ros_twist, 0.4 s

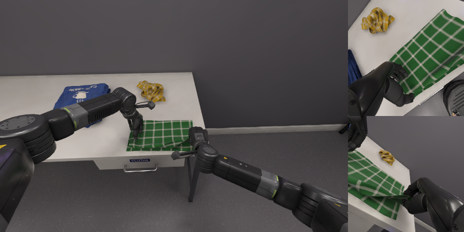R 523 -111 880, 44 0 -90, 90 0 44, 0, tips 15 44 122, 21 55 125, 4 55 124, -13 51 122, -28 53 109. L 563 144 886, -44 5 -90, -89 10 44, 49, tips 15 -15 124, 21 -79 125, 4 -79 125, -13 -80 121, -27 -82 109. Base. Head -3 45. Camera 75 -4 1485, 71 -4 -71, -5 -100 0

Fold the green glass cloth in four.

right_twist: {linear: {x: 0.036, y: 0.018, z: 0.084}, angular: {x: 0.00, y: -0.05, z: 0.06}}
right_gripper: {position: 0.000}
right_thumb: {thumb_x: 0.000, thumb_y: 0.000, thumb_z: 0.000}
right_index: {index_x: 0.000, index_y: 0.000, index_z: 0.000}
right_middle: {middle_x: 0.000, middle_y: 0.000, middle_z: 0.000}
right_ring: {ring_x: 0.000, ring_y: 0.000, ring_z: 0.000}
right_little: {little_x: 0.000, little_y: 0.000, little_z: 0.000}
left_twist: {linear: {x: -0.012, y: 0.023, z: 0.049}, angular: {x: -0.26, y: -0.15, z: 0.19}}
left_gripper: {position: 0.050}
left_thumb: {thumb_x: 0.000, thumb_y: 0.000, thumb_z: 0.000}
left_index: {index_x: 0.000, index_y: 0.000, index_z: 0.000}
left_middle: {middle_x: 0.000, middle_y: 0.000, middle_z: 0.000}
left_ring: {ring_x: 0.000, ring_y: 0.000, ring_z: 0.000}
left_little: {little_x: 0.000, little_y: 0.003, little_z: 0.000}
cmd_vel: {linear: {x: 0.000, y: 0.000}, angular: {z: 0.000}}
head: {pan: 0.00, tilt: 0.00}
